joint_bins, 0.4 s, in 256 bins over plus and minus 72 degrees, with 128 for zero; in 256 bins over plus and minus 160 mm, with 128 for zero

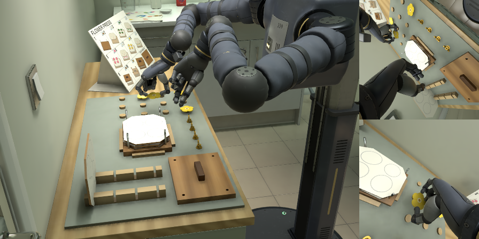R joints 74 49 -88 125 39 -82 84, 494 -161 89, 0 0 -100, 100 -8 0, 27, tips 16 18 107, 16 76 108, 6 44 68, -10 41 61, -22 40 55. L joints 82 35 -79 134 55 -99 -4, 438 113 191, 51 55 -66, -24 83 51, 14, tips 15 -33 124, 24 -62 125, 6 -61 125, -10 -40 66, -21 -39 60. Torso joints 706. Base. Camera 594 1087 635, -13 -88 -46, -99 17 -3

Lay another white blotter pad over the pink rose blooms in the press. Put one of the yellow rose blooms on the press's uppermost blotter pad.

130 89 128 98 129 112 144 63 128 128 128 128 128 128 128 128 128 128 128 128 128 128 128 120 143 145 103 127 143 153 38 128 128 128 128 128 128 128 128 128 128 128 128 128 128 128 129 128 128 128
